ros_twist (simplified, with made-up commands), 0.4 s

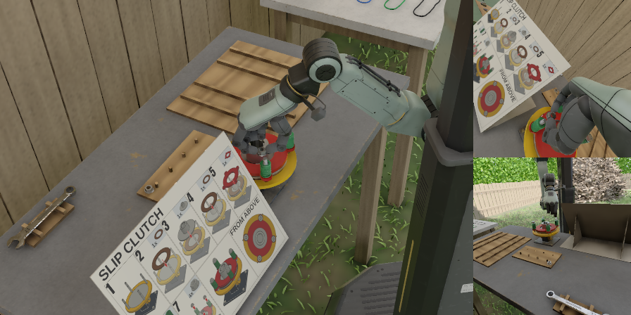R 59 436 168, 1 3 -100, 12 99 3, 7, tips 22 36 129, 24 71 131, 8 53 78, -13 50 69. Base. Camera -979 540 1149, 72 -4 -69, -11 -99 -6

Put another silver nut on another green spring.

twist: {linear: {x: -0.010, y: -0.012, z: -0.004}, angular: {x: 0.00, y: 0.00, z: -0.02}}
gripper: {position: 0.000}
thumb: {thumb_x: 0.000, thumb_y: -0.003, thumb_z: 0.002}
index: {index_x: 0.000, index_y: 0.000, index_z: 0.000}
middle: {middle_x: 0.000, middle_y: 0.000, middle_z: 0.000}
ring: {ring_x: 0.000, ring_y: 0.000, ring_z: 0.000}
cmd_vel: {linear: {x: 0.000, y: 0.000}, angular: {z: 0.000}}
